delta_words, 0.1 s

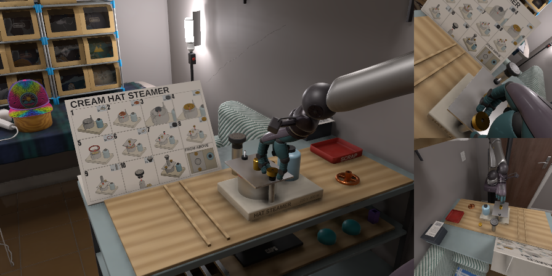R 153 459 835, 0 100 -1, -56 1 83, 31, tips 15 24 124, 23 70 126, 6 70 125, -10 40 66, -21 39 59. Base. Camera 586, -1 40 92, 100 2 0

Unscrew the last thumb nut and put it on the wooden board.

R left 1 away 1 cw 19 open 1t500500500i500500500m500500500r500500500l500500500 B500500500
